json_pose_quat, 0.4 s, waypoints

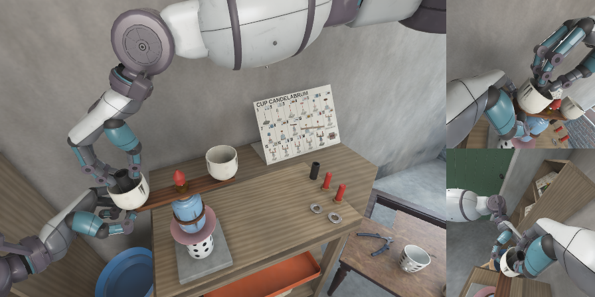R 748 161 395, 0 1 -100, 48 88 1, 22, tips 21 36 153, 34 78 155, 9 78 154. L 749 165 290, -25 -90 -37, -96 27 -1, 19, tips 25 -30 133, 26 -85 135, 9 -55 78. Camera 374 142 652, 69 -41 -59, -57 -81 -10
{"right": {"position": [0.748, 0.161, 0.395], "rotation": [0.003, -0.249, -0.969, -0.007], "gripper": 0.022, "thumb": [0.021, 0.036, 0.153], "index": [0.034, 0.078, 0.155], "middle": [0.009, 0.078, 0.154]}, "left": {"position": [0.749, 0.165, 0.290], "rotation": [0.446, 0.499, -0.660, 0.342], "gripper": 0.019, "thumb": [0.025, -0.030, 0.133], "index": [0.026, -0.085, 0.135], "middle": [0.009, -0.055, 0.078]}}

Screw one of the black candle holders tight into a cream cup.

{"right": {"position": [0.747, 0.161, 0.393], "rotation": [0.004, -0.502, -0.865, -0.007], "gripper": 0.007, "thumb": [0.022, 0.043, 0.152], "index": [0.033, 0.073, 0.154], "middle": [0.009, 0.076, 0.154]}, "left": {"position": [0.749, 0.165, 0.291], "rotation": [0.445, 0.499, -0.660, 0.342], "gripper": 0.005, "thumb": [0.026, -0.040, 0.131], "index": [0.028, -0.073, 0.131]}}
